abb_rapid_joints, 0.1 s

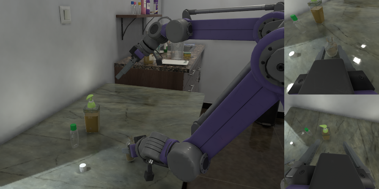R joints 25 18 85 32 47 -44, 618 -378 273, 67 7 -74, 10 -99 0, 80. L joints -24 25 139 37 32 -50, 490 -154 54, 58 -63 -52, -74 -67 -1, 42. Torso joints 245. Camera 219 523 524, 30 -89 -33, -95 -32 1
T_ROB_R: MoveAbsJ [24.7,17.6,84.6,32.0,46.9,-43.9], vmax, fine, tool0;
T_ROB_R: g_MoveTo 80.0;
T_ROB_L: MoveAbsJ [-23.6,24.7,139.4,37.3,31.6,-50.2], vmax, fine, tool0;
T_ROB_L: g_MoveTo 42.4;
Set_torso [244.8];

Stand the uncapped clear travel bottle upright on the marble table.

T_ROB_R: MoveAbsJ [24.7,17.7,84.6,32.0,46.9,-43.9], vmax, fine, tool0;
T_ROB_L: MoveAbsJ [-23.0,26.2,141.2,37.7,32.0,-50.8], vmax, fine, tool0;
T_ROB_L: g_MoveTo 36.5;
